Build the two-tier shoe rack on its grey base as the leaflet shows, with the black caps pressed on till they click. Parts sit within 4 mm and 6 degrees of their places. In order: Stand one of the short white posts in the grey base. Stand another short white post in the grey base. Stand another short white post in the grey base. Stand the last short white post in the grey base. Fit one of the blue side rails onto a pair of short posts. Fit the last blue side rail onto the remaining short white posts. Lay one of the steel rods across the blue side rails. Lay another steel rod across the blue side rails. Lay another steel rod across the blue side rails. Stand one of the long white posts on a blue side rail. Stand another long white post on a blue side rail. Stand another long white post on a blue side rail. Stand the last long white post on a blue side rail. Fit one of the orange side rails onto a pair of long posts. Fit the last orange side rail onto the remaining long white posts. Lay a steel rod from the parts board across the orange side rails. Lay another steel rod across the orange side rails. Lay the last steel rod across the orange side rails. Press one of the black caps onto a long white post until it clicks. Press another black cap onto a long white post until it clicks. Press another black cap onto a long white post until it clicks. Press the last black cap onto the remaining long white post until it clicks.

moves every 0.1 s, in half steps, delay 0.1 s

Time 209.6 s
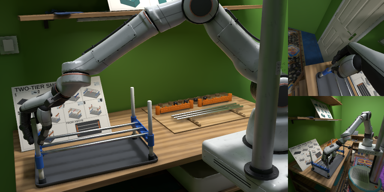C517 R405605484485598509407483533006t522553676i533581677m509579678r486561580l469560572e539500474

hold
Rt501504499i499497499
Rt500501500i500499500m500499500
Rt500499500i500501500m500501500
Rt500499500i500501500m500502500
Rt500498500i500502500m500503500
Rt500497500i500502500m500503500
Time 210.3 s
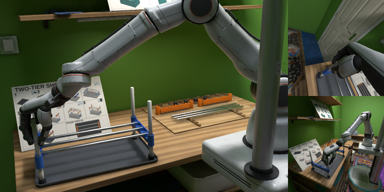C517 R405605484485598509407482533009t522551676i534583678m509580678r486561580l469560572e539500474

Rt500494500i500506500m500507500r500499502l500499502
Rt500490500i500510500m500511500r500498506l500500504
Ri500508500r500498505l500498505
Rr500496506l501497508
